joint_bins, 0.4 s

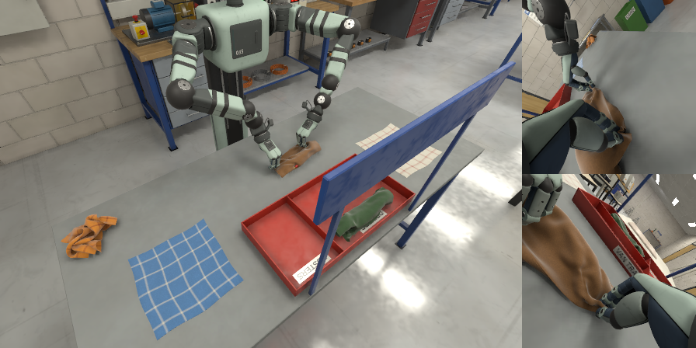R joints 77 36 70 109 40 50 -42, 472 -104 19, 1 3 -100, 99 12 1, 0, tips 12 31 104, 18 44 106, 4 42 105, -11 38 102. L joints 91 33 48 101 14 -2 -104, 434 73 19, 0 1 -100, -21 98 1, 0, tips 13 -31 105, 18 -42 105, 6 -41 106, -10 -38 102. Torso joints 835. Base. Camera 1089 -581 770, -58 39 -72, 56 83 -1

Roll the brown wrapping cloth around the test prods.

135 125 135 131 151 122 144 0 128 128 128 128 128 128 128 128 128 128 128 128 138 127 129 130 135 125 135 0 128 128 128 128 128 128 128 128 128 128 128 128 128 128 128 128
